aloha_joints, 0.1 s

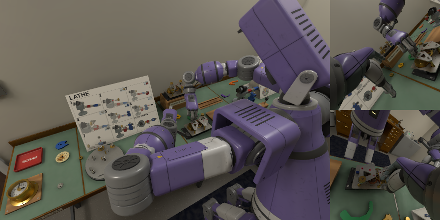R joints 115 2 -112 61 -38 83 73, 433 64 75, -8 0 -100, -90 43 7, 8, tips 12 36 123, 24 58 125, 5 59 125, -10 41 61. L joints 15 97 -22 139 -14 -20 89, 419 215 120, 42 -19 -89, -74 49 -45, 96, tips 15 12 123, 24 -105 124, 6 -106 125, -10 -40 66. Torso joints 445. Base. Camera -74 507 713, 66 -34 -67, -46 -89 0
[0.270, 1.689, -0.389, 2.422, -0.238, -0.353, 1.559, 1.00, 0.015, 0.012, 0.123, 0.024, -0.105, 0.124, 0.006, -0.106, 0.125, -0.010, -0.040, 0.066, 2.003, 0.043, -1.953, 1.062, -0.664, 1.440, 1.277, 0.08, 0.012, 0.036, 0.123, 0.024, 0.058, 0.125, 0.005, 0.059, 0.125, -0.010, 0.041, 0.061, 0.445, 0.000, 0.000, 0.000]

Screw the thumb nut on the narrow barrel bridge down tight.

[0.263, 1.687, -0.381, 2.420, -0.230, -0.353, 1.551, 1.00, 0.015, 0.012, 0.123, 0.024, -0.106, 0.124, 0.005, -0.106, 0.125, -0.010, -0.040, 0.066, 2.021, 0.147, -1.956, 1.198, -0.645, 1.258, 1.458, 0.00, 0.017, 0.057, 0.116, 0.021, 0.045, 0.121, 0.005, 0.047, 0.120, -0.010, 0.041, 0.058, 0.445, 0.000, 0.000, 0.000]
